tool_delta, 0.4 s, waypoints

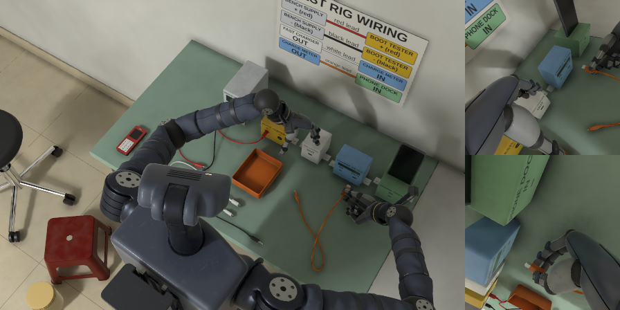R 303 1505 752, -68 15 71, 16 99 -6, 4, tips 16 37 124, 23 56 125, 6 55 125, -10 43 56, -22 42 51. L 157 1411 864, 0 96 -28, -92 -11 -38, 96, tips 15 12 123, 21 -106 124, 4 -106 125, -13 -107 122, -28 -104 102. Base. Camera 1569, -3 86 51, 100 3 0

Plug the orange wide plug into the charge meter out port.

R533525512501498498496t501511497i499495498m500494497r500499500l500500500 L500500500 B500500500
